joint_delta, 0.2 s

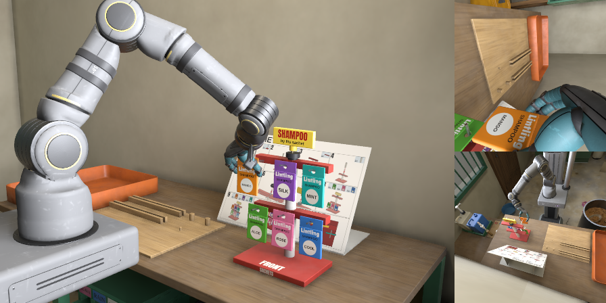R joints 9 26 -35 109 -107 -76 -3, 475 -138 236, 66 0 -75, 1 100 1, 51, tips 13 7 105, 18 73 105, 4 69 105. Torso joints 591. Base. Camera -361 -738 481, 77 61 -19, 62 -78 1

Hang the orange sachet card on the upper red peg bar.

R496499499499501509508485t501509500i499493500m500499500 B500500500
